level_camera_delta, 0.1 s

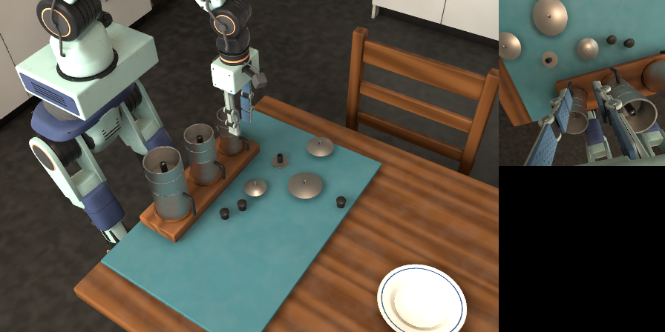R -79 893 967, -1 100 0, -58 -1 -82, 38. Base. Camera 1090, -5 74 68, 100 7 0

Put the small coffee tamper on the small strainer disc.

R533538512500500499500
